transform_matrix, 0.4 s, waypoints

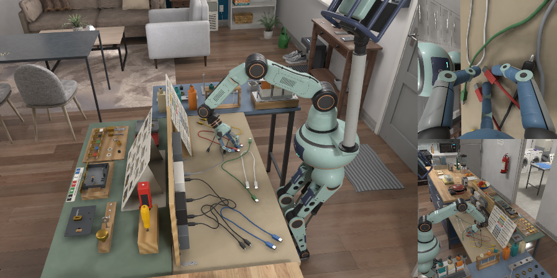R 418 12 878, -56 45 -70, 55 -44 -72, 27, tips 0 -22 146, 19 7 145, -20 10 144. Base. Camera 707 1479 1965, -8 -82 -57, -99 11 -2
matrix: 0.626 0.545 -0.558 0.418 0.780 -0.436 0.449 0.012 0.002 -0.716 -0.698 0.878; gripper: 0.027; thumb: 0.000 -0.022 0.146; index: 0.019 0.007 0.145; middle: -0.020 0.010 0.144
base: 0.000 0.000 0.000

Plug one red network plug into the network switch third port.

matrix: 0.635 0.537 -0.556 0.418 0.772 -0.443 0.455 0.011 -0.002 -0.718 -0.696 0.876; gripper: 0.038; thumb: 0.000 -0.021 0.147; index: 0.020 0.014 0.148; middle: -0.030 0.019 0.149
